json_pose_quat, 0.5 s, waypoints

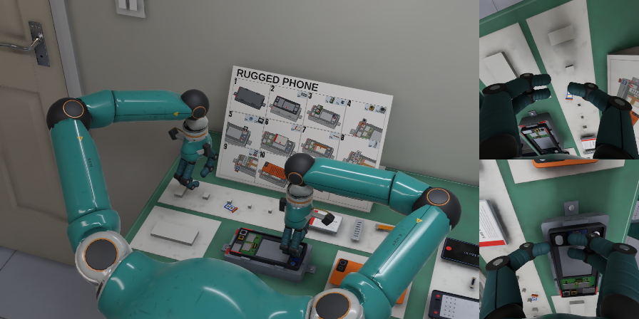R 435 -63 39, -1 0 -100, -100 8 1, 24, tips 0 -21 130, 12 20 131, -12 19 130. L 536 228 77, 0 1 -100, 94 -34 -1, 23, tips 0 20 130, 12 -19 131, -12 -20 131. Base. Camera -754 -376 1331, 72 27 -64, 34 -94 -2
{"right": {"position": [0.435, -0.063, 0.039], "rotation": [0.003, 0.678, -0.735, -0.003], "gripper": 0.024, "thumb": [0.000, -0.021, 0.130], "index": [0.012, 0.020, 0.131], "middle": [-0.012, 0.019, 0.130]}, "left": {"position": [0.536, 0.228, 0.077], "rotation": [0.005, -0.820, -0.573, -0.001], "gripper": 0.023, "thumb": [0.000, 0.020, 0.130], "index": [0.012, -0.019, 0.131], "middle": [-0.012, -0.020, 0.131]}, "base": [0.000, 0.000, 0.000]}

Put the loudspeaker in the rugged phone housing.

{"right": {"position": [0.435, -0.063, 0.050], "rotation": [0.003, 0.681, -0.733, -0.003], "gripper": 0.022, "thumb": [0.000, -0.020, 0.130], "index": [0.012, 0.019, 0.130]}, "left": {"rotation": [0.006, -0.822, -0.570, -0.001], "middle": [-0.012, -0.019, 0.131]}}
